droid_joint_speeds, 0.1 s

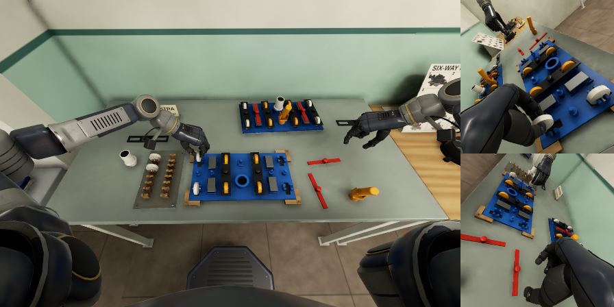R joints 73 81 -80 63 114 -89 -82, 469 -430 985, 1 0 -100, 32 95 0, 28, tips 15 17 125, 15 77 126, 7 43 74, -10 40 66, -22 39 59. L joints 47 83 -103 83 122 -56 -69, 475 122 914, 0 -4 -100, 2 100 -4, 9, tips 15 -36 124, 20 -59 126, 4 -60 125, -13 -54 122, -28 -56 110. Torso joints 594. Base. Head 0 55. Camera 106 -1 1445, 57 0 -82, 0 -100 0

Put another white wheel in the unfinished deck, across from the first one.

[-0.01, -0.01, 0.00, -0.01, 0.00, 0.00, -0.01, 0.71, 0.000, 0.000, 0.000, 0.000, 0.000, 0.000, 0.000, 0.000, 0.000, 0.000, 0.000, 0.000, 0.000, 0.000, 0.000, -0.03, -0.01, -0.07, -0.04, 0.03, 0.06, -0.05, 1.00, 0.000, 0.000, 0.000, 0.000, 0.000, 0.000, 0.000, 0.000, 0.000, 0.000, 0.000, 0.000, 0.000, 0.000, 0.000, 0.003, 0.000, 0.000, 0.00, 0.00, 0.00]
